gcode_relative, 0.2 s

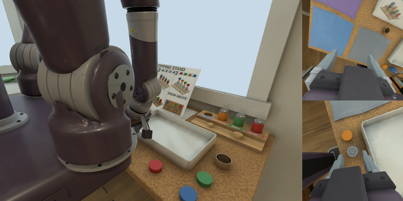R 248 -15 80, 6 49 -87, 99 -14 -1, 59. L 361 433 246, 8 2 -100, 18 -98 0, 94. Base. Camera -31 -401 393, 67 65 -37, 70 -71 2

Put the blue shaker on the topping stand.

T1 G91 G1 X2.1 Y13.6 Z-19.6 A-0.1 B0.2 C0.1 S59.0
